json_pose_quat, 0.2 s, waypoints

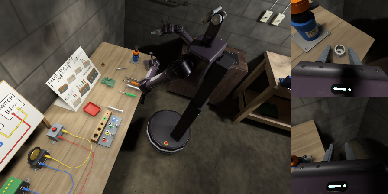R 643 -281 220, 83 3 -56, 3 -100 -1, 30. L 535 -91 26, 70 -41 -59, -50 -87 0, 50. Base. Camera -160 976 1100, 31 -52 -79, -76 -64 13
{"right": {"position": [0.643, -0.281, 0.220], "rotation": [0.010, -0.884, -0.010, -0.467], "gripper": 0.030}, "left": {"position": [0.535, -0.091, 0.026], "rotation": [0.118, 0.861, -0.230, 0.439], "gripper": 0.050}, "base": [0.000, 0.000, 0.000]}

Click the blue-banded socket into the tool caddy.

{"right": {"position": [0.643, -0.282, 0.220]}, "left": {"position": [0.534, -0.091, 0.026], "gripper": 0.010}}
